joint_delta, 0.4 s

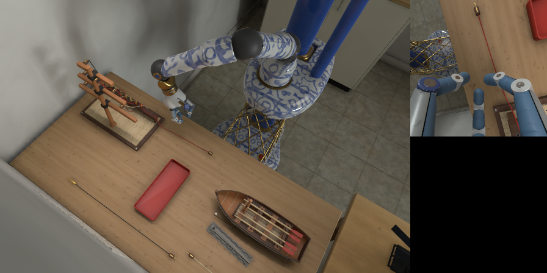R joints 9 51 -45 95 51 72 -28, 445 -227 109, 0 36 -93, 69 -68 -26, 24, tips 0 -24 145, 15 9 145, -15 9 145. Torso joints 590. Base. Camera 964 157 1152, -42 -22 -88, -55 84 6

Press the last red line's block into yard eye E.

R474514512518544522658502t500501501i502501501m497501501
